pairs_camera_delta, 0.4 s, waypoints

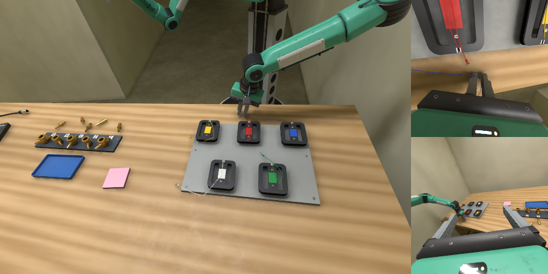R -337 -576 828, 37 76 -54, -90 43 -2, 110. L 147 -98 832, -5 60 80, -91 -35 21, 11. Camera 586, -13 -66 -74

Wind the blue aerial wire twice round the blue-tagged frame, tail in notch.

R: position x=+0 y=+1 z=+0 rotation rx=-0.2 ry=-0.5 rz=-0.2 | L: position x=-34 y=-7 z=+11 rotation rx=+0.3 ry=-0.2 rz=-0.1 grip=-1
